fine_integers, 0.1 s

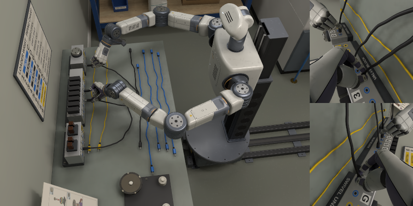R 766 -184 65, 75 -9 -66, -1 99 -15, 0, tips 15 37 124, 16 57 126, 7 44 67, -10 42 59, -22 41 54. L 765 57 65, 73 14 -67, -4 99 16, 0, tips 14 -36 125, 16 -56 126, 7 -44 66, -10 -42 58, -21 -41 53. Base. Camera 536 986 1322, -5 -57 -82, -99 12 -2
76638,-18409,6457,-939,22937,-1675,0,1460,3683,12425,1600,5678,12617,687,4450,6651,-966,4174,5907,-2172,4054,5388,76532,5668,6496,309,23095,2028,0,1390,-3588,12467,1600,-5551,12612,684,-4414,6618,-982,-4212,5837,-2123,-4079,5298,0,0,0

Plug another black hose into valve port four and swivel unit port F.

76860,-18704,6467,-946,22853,-1711,0,1541,4375,12227,1708,4970,12407,687,4448,6616,-972,4172,5841,-2135,4056,5354,76704,5818,6505,285,23016,1991,0,1606,-4391,12253,1752,-4827,12366,684,-4426,6568,-991,-4209,5779,-2133,-4083,5263,-21,-1,0
